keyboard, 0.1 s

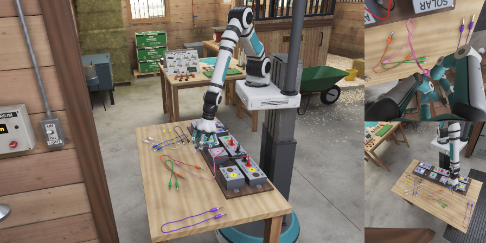R 60 690 1173, -24 95 -19, -74 -30 -60, 29, tips 0 28 100, 26 -8 108, 13 14 148, -13 14 148, -26 -8 108. Base. Camera 891, -2 42 91, 100 5 0

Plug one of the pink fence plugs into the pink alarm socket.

> d6 r3 w10 e3 l3 x15
